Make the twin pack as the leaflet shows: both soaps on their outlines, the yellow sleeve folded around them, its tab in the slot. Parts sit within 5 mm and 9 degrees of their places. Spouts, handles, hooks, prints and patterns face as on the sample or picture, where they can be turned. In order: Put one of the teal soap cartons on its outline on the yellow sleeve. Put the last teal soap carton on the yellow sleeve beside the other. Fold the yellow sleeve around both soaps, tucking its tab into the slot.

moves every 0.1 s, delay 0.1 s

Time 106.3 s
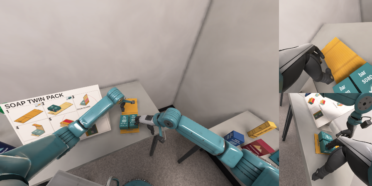C542 R508633320494600504415493552096t515488623i521606624m504606625e590591265 L472631357500600496508496400026t516482606i516425608m506456574e424599288 E514543

L486503449508500501500
L488507457505500500500
L490512466
L494516479
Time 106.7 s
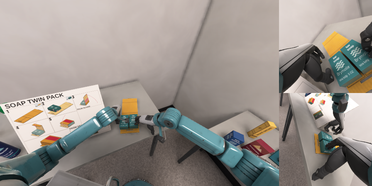C542 R509633320495600504415493552096t515488623i521606624m504606625e590590265 L467633337500600507508507401026t516482606i516425608m506456574e410602270 E514543

L497518491
L499517499
L500514501
L502509501
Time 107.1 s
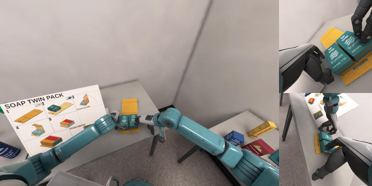C542 R508633320494600504415493552096t515488623i521606624m504606625e590591265 L465640333500600507508507401026t516482606i516425608m506456574e407603264 E514543

L504506500
L505503500
L505501499
L505500499
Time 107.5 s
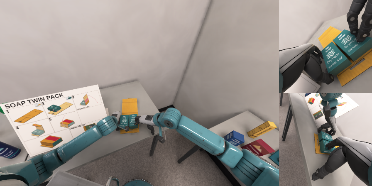C542 R508633320495600504415493552096t515488623i521606624m504606625e590591265 L467642333500600507508507401026t516482606i516425608m506456574e409604263 E514543

L505500499
L504500499
hold
hold
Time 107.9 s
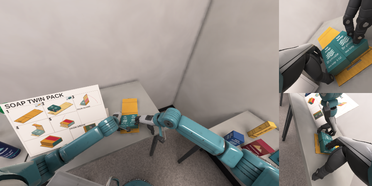C542 R508633320494600504415493552096t515488623i521606624m504606625e590591265 L469642333500600507508507401026t516482606i516425608m506456574e410605264 E514543

hold
hold
Lt501500500
Rm501495501
hold
hold
Rm500495501
hold
hold
Lt501501500
hold
Rm500495502
hold
Li499499500
Lt501500500
hold
hold
Li500501500
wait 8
Rm500496501
hold
hold
hold
hold
Lt500499500
Rm499496502
hold
Lt501500500
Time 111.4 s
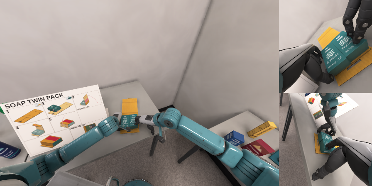C542 R509633320495600504415493552096t515488623i521606624m504606625e590591265 L469642333500600507508507401026t516481606i516425608m506456574e410605264 E514543

hold
hold
hold
Rm500496501
hold
Lt501501500
hold
Li500499500
hold
hold
hold
Rm500496501
Li500501500
hold
Rm501496502
hold
hold
Lt500499500
Rm500496501
hold
Lt501500500
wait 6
Rm499496501
hold
Lt501501500
hold
hold
Lt501500500
Rm500496502
Lt502500500
hold
hold
hold
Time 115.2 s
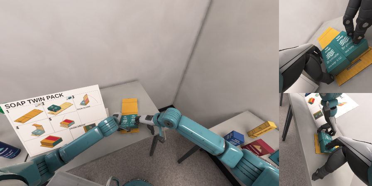C542 R509633320495600504415493552096t515488623i521606624m504606625e590590265 L469642333500600507508507401026t517482606i516425608m506456574e410605263 E514543

hold
hold
hold
hold
Lt501500500
Rm501496501
hold
hold
Rm500496501
hold
hold
hold
hold
hold
hold
hold
hold
Lt501500500
hold
Rm500496502
hold
hold
hold
hold
hold
hold
Li500499500
Lt500499500
Rm500496501
hold
Lt501500500
Li500501500
hold
hold
hold
Lt500501500
hold
hold
Lt501500500
Rm499496501
hold
Lt501500500
Rm500496501
hold
hold
hold
Lt501500500
Rm500496502
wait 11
Li500500499
hold
hold
hold
Li500499500
Li500499501
hold
Li500500501
Rm501496501
hold
hold
Li500501500
hold
hold
Rm500495501
hold
hold
hold
Rm500495502
